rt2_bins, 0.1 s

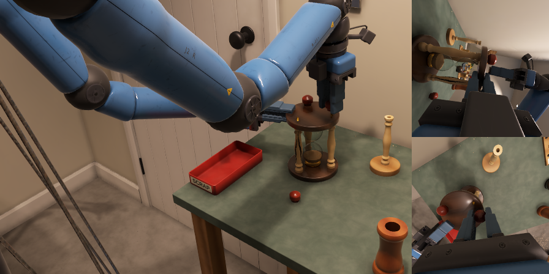R 634 -98 196, 5 1 -100, -8 -100 -2, 24. L 609 4 146, 45 -89 0, 0 0 100, 13. Base. Camera -95 -718 718, 46 72 -52, 79 -60 -12

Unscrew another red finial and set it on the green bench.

0 117 120 127 132 121 116 255 128 128 128 128 128 128 254 128 128 128
